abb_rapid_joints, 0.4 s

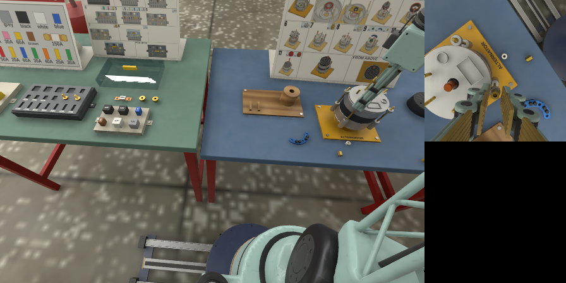R joints 27 18 125 0 37 -73, 527 -257 976, 0 0 -100, -71 70 0, 20. Torso joints 28. Base. Camera 49 214 1443, 53 3 -85, 7 -100 0
MoveAbsJ [27.3,17.6,125.1,-0.1,37.4,-72.7], vmax, fine, tool0;
g_MoveTo 20.4;
Set_torso [28.1];
Set_base [0.0,0.0,0.0];

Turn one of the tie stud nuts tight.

MoveAbsJ [27.3,17.6,125.1,-0.2,37.3,-111.2], vmax, fine, tool0;
Set_base [0.0,-0.1,0.0];
